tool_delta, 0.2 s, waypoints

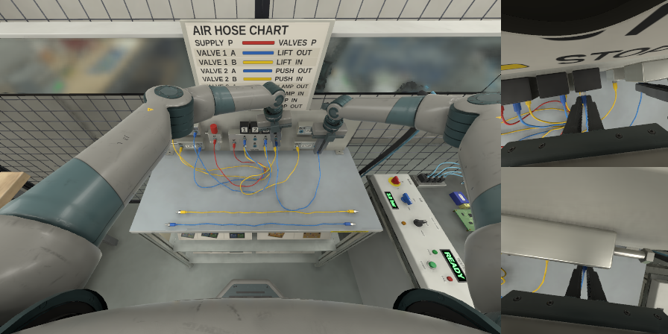R 315 658 592, 0 99 11, 100 0 1, 11. L 115 610 593, 17 98 10, 98 -17 1, 11. Base. Head 0 53. Camera 735, 0 80 60, 100 0 0

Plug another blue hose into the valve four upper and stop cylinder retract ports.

R519500501500500500489 L519499502500500500489 B500500500
